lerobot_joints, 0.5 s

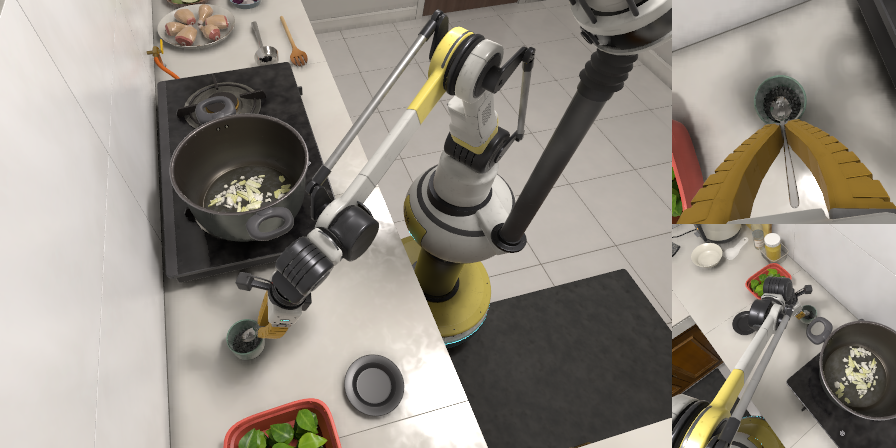R joints -33 31 118 -15 74 -136, 627 310 922, 37 -6 -93, -15 -99 0, 3. Torso joints 9. Camera 574 680 1782, -15 -56 -82, -97 26 0
{"j1.pos": -33.0, "j2.pos": 31.1, "j3.pos": 118.3, "j4.pos": -15.0, "j5.pos": 74.0, "j6.pos": -136.3, "grip.pos": 3, "t1.pos": 8.8}

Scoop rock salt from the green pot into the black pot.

{"j1.pos": -27.3, "j2.pos": 40.2, "j3.pos": 107.0, "j4.pos": -0.7, "j5.pos": 89.1, "j6.pos": -143.9, "grip.pos": 0, "t1.pos": 8.8}
